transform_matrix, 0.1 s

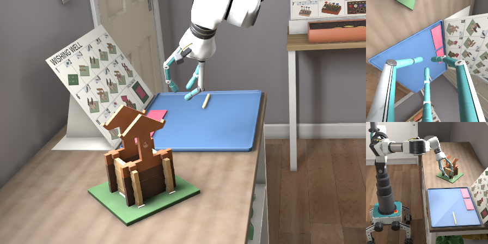R 573 -250 964, 36 -41 -84, 48 -69 55, 28, tips 0 -21 200, 18 10 200, -18 10 200. Base. Camera 315 948 1383, 20 -90 -38, -98 -18 -10
matrix: 0.801 0.477 0.362 0.573 0.597 -0.687 -0.414 -0.250 0.052 0.548 -0.835 0.964; gripper: 0.028; thumb: 0.000 -0.021 0.200; index: 0.018 0.010 0.200; middle: -0.018 0.010 0.200
base: 0.000 0.000 0.000

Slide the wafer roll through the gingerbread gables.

matrix: 0.822 0.495 0.281 0.573 0.568 -0.749 -0.342 -0.316 0.041 0.440 -0.897 0.942
